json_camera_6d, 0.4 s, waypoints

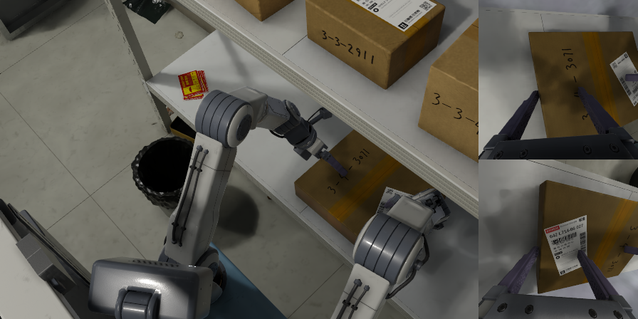R 400 142 1362, 6 18 98, -72 -68 17, 80. L 245 11 1470, 58 45 68, 50 46 -73, 80. Camera 1341, -14 -53 -84
{"right": {"position": [0.400, 0.142, 1.362], "rotation": [-0.694, 0.715, -0.087, -0.718, -0.675, 0.172], "gripper": 0.080}, "left": {"position": [0.245, 0.011, 1.470], "rotation": [0.642, -0.766, -0.041, 0.500, 0.458, -0.735], "gripper": 0.080}}

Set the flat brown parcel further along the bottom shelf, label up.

{"right": {"position": [0.408, 0.146, 1.342], "rotation": [-0.692, 0.716, -0.090, -0.720, -0.677, 0.153], "gripper": 0.080}, "left": {"position": [0.232, -0.004, 1.467], "rotation": [0.646, -0.763, -0.035, 0.485, 0.446, -0.752], "gripper": 0.080}}
